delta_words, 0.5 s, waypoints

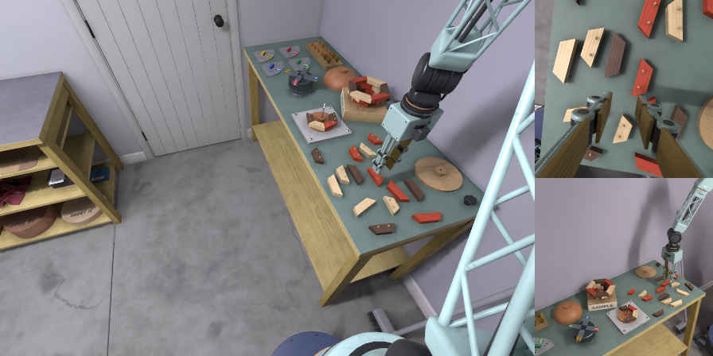R 407 660 581, 0 100 2, 93 0 36, 40. Base. Camera 795, 0 78 62, 100 0 0

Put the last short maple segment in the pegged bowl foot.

R right 47 down 65 near 85 tipnear 1 cw 11 B500500500
